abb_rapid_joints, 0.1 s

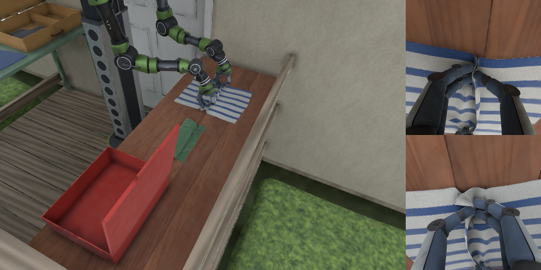R joints -21 4 88 -17 -58 -152, 527 -78 15, -3 0 -100, -100 4 3, 0, tips 0 -7 142, 12 9 144, -12 9 144. L joints -12 3 90 -8 -55 -168, 536 135 15, -3 0 -100, 100 -4 -3, 0, tips 0 8 142, 12 -9 145, -12 -8 144. Torso joints 692. Base. Camera 948 -1111 973, -26 63 -73, 91 42 4
T_ROB_R: MoveAbsJ [-20.9,4.3,88.2,-17.1,-57.5,-151.9], vmax, fine, tool0;
T_ROB_R: g_MoveTo 0.0;
T_ROB_R: Set_thumb [0.0,-7.2,141.9];
T_ROB_R: Set_index [11.5,8.7,143.8];
T_ROB_R: Set_middle [-11.5,8.6,144.2];
T_ROB_L: MoveAbsJ [-12.1,2.8,90.0,-7.6,-54.9,-168.0], vmax, fine, tool0;
T_ROB_L: g_MoveTo 0.0;
T_ROB_L: Set_thumb [0.0,8.4,142.3];
T_ROB_L: Set_index [11.5,-9.0,144.6];
T_ROB_L: Set_middle [-11.5,-7.6,144.5];
Set_torso [691.5];
Set_base [0.0,0.0,0.0];

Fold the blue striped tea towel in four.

T_ROB_R: MoveAbsJ [-19.6,7.6,89.3,-15.7,-61.3,-154.7], vmax, fine, tool0;
T_ROB_R: Set_thumb [0.0,-1.1,139.7];
T_ROB_R: Set_index [11.5,3.6,142.7];
T_ROB_R: Set_middle [-11.5,3.8,142.7];
T_ROB_L: MoveAbsJ [-11.8,6.6,90.5,-8.0,-59.5,-166.9], vmax, fine, tool0;
T_ROB_L: Set_thumb [0.0,1.2,140.1];
T_ROB_L: Set_index [11.5,-3.7,142.9];
T_ROB_L: Set_middle [-11.5,-3.0,143.0];
